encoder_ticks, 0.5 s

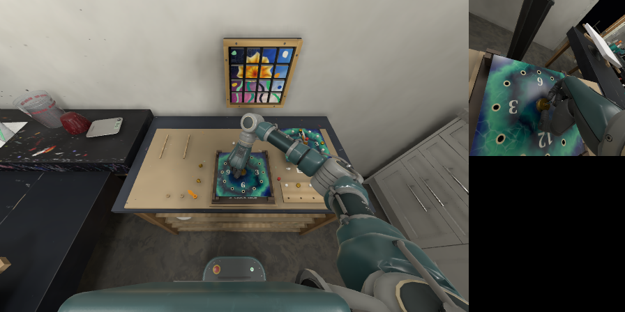R joints 54 23 -64 75 91 -99 -102, 474 -31 858, 1 0 -100, -86 51 -1, 13, tips 17 26 106, 18 63 108, 6 43 74, -10 40 66, -21 39 59. Torso joints 743. Base. Head 0 54. Camera 128 -2 1455, 59 0 -81, 0 -100 0
2665,2308,1323,2901,3087,919,884,13,17,26,106,18,63,108,6,43,74,-10,40,66,-21,39,59,743,0,0,2048,2047,2661

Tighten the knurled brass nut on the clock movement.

2527,2462,1421,3138,2977,1246,1448,0,18,40,101,20,53,103,6,43,68,-10,40,61,-20,41,55,743,0,0,2048,2048,2662
